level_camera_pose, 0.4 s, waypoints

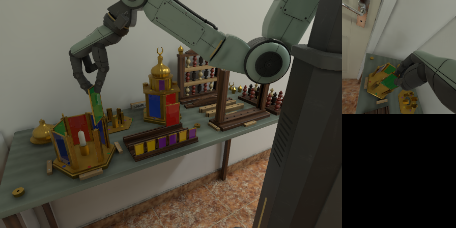R -214 179 547, -4 100 1, -100 -4 6, 0, tips 19 47 148, 30 65 150, 7 65 150, -13 51 67. Base. Camera 423, 0 43 90, 100 1 0
R446545387496600501400496506000t500500500i500500500m500500500r500500500 B500500500

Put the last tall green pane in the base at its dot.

R447547387495600501400495502000t501514495i499494498m500493497
